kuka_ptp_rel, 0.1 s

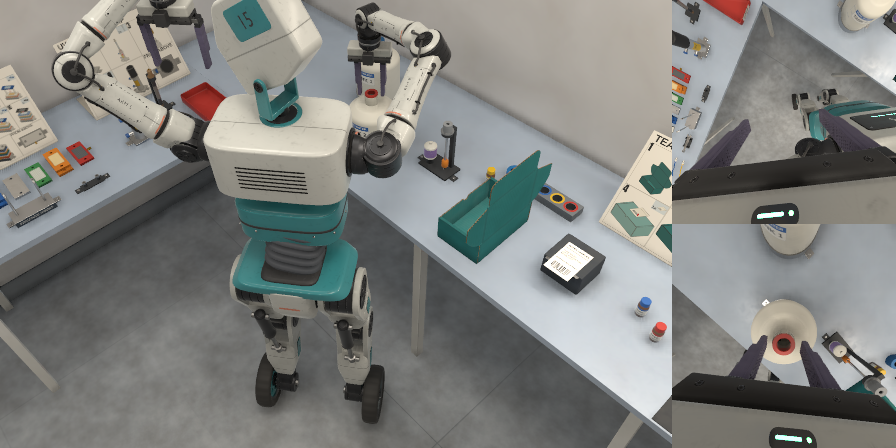R joints 111 19 -116 70 -64 81 -136, 557 -128 239, 0 0 -100, 0 -100 0, 62. L joints 16 136 33 103 -27 115 -144, 222 299 547, 0 0 -100, 0 -100 0, 128. Torso joints 392. Base. Camera -1013 -419 1413, 64 19 -75, 19 -98 -8

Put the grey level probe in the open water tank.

R: PTP_REL {A1 0.97, A2 1.07, A3 0.32, A4 0.75, A5 0.16, A6 0.91, A7 -0.23}
L: PTP_REL {A1 0.03, A2 0.05, A3 0.03, A4 0.00, A5 0.06, A6 0.01, A7 0.03}
